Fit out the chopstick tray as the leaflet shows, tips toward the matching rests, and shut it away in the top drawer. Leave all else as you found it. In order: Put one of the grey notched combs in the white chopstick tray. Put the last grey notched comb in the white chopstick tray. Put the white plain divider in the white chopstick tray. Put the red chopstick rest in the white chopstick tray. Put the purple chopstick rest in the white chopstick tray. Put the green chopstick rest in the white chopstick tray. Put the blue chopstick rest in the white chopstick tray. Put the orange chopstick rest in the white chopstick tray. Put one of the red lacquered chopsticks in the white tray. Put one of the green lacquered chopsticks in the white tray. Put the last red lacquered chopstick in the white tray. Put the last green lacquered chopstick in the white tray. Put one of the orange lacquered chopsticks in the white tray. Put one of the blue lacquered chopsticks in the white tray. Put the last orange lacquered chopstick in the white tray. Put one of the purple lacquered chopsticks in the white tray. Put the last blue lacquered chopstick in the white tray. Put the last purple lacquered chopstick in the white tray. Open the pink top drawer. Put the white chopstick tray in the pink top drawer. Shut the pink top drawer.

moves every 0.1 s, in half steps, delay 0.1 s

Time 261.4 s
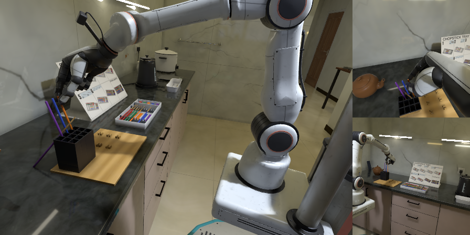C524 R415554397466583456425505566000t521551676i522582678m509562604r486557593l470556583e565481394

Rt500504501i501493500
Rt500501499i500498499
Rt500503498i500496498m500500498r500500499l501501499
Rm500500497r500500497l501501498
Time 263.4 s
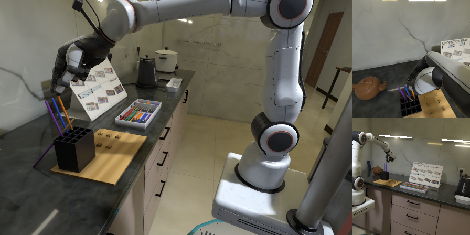C524 R414547396466583456425505567000t521553676i523576679m509563590r486559580l469559573e565481394

hold
hold
hold
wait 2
R497468498
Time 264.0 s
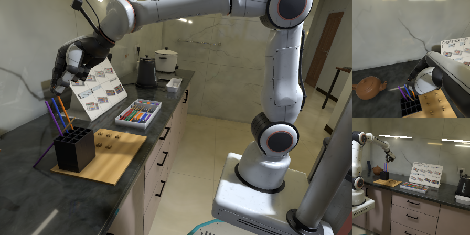C524 R414547396466583455426506567000t521553676i523576679m509564590r486560580l469559572e565481394

R490436493
R487408491
R487400491
R495406504503500499500
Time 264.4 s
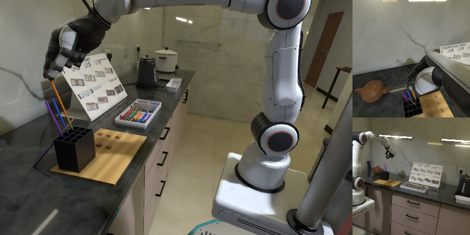C524 R411532395466583455426506567000t521553676i523576679m509564589r486560580l469559572e564482394

R507430522507498497500
R527460551515496495500
R543488576523494494500
R551512583530492491500
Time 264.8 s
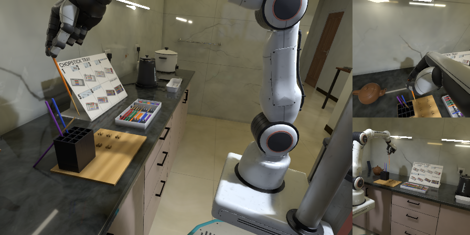C524 R414520402469587462425502566000t521554676i523576679m509564589r486560580l469559572e563482394

R551532579534490489500
R546552568538490486500
R543566562541490484500
R542576556541490484500
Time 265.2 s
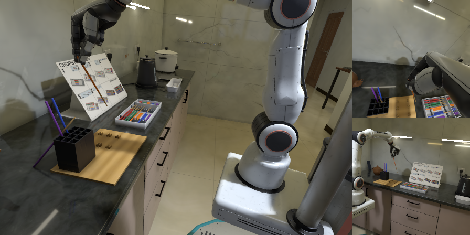C524 R424527418478596481421493560000t521554676i523576679m509564589r486560580l469559572e568481395

R540578552543490485500
R540580552546490485500
R540580552547488483500
R540584552547488483500
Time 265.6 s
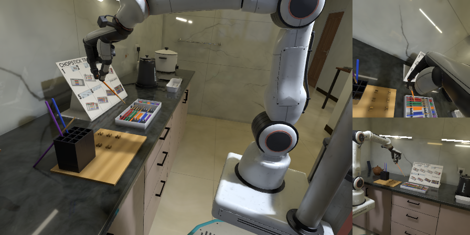C524 R434546434490598515414484549000t521554676i523576679m509564589r486560580l469559572e572480394

R539582550546488485500
R541582551544490484500
R542584553543490485500
R540586552540490486500
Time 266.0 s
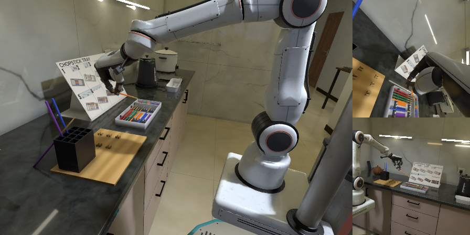C524 R443563447500589546409481536000t521554676i523576679m509564589r486560580l469559572e573480393

R541586551538490486500
R540584552537490488500
R540584552533490490500
R535574545524492492500
